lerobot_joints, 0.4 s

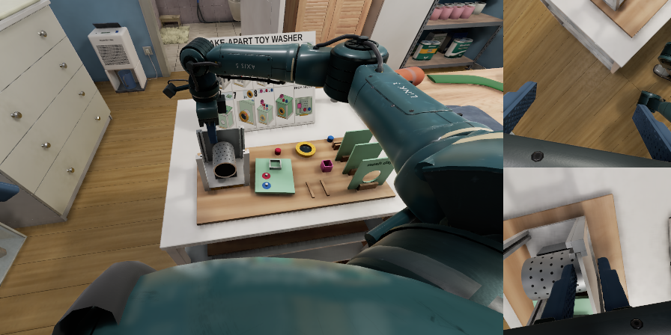R joints 86 29 -91 74 -92 87 -25, 557 -168 130, 0 -1 -100, 94 -34 0, 26. L joints 129 53 -104 119 -69 74 -16, 412 154 339, 26 -25 -93, -96 -19 -22, 110. Torso joints 371. Base. Head -29 49. Camera 98 -38 524, 58 -32 -75, -48 -88 0
{"right_j1.pos": 86.4, "right_j2.pos": 29.2, "right_j3.pos": -90.8, "right_j4.pos": 73.7, "right_j5.pos": -92.4, "right_j6.pos": 87.0, "right_j7.pos": -25.5, "right_grip.pos": 23, "left_j1.pos": 129.4, "left_j2.pos": 53.3, "left_j3.pos": -104.4, "left_j4.pos": 118.6, "left_j5.pos": -68.7, "left_j6.pos": 74.5, "left_j7.pos": -16.2, "left_grip.pos": 100, "t1.pos": 370.8, "forward.pos": 0.0, "left.pos": 0.0, "turn_left.pos": 0.0, "pan.pos": -28.9, "tilt.pos": 48.9}

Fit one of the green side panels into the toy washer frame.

{"right_j1.pos": 89.7, "right_j2.pos": 30.3, "right_j3.pos": -89.4, "right_j4.pos": 75.0, "right_j5.pos": -90.5, "right_j6.pos": 90.7, "right_j7.pos": -25.4, "right_grip.pos": 23, "left_j1.pos": 129.4, "left_j2.pos": 53.3, "left_j3.pos": -104.4, "left_j4.pos": 118.6, "left_j5.pos": -68.7, "left_j6.pos": 74.5, "left_j7.pos": -16.2, "left_grip.pos": 100, "t1.pos": 370.8, "forward.pos": -0.3, "left.pos": 0.0, "turn_left.pos": 0.0, "pan.pos": -28.9, "tilt.pos": 48.9}
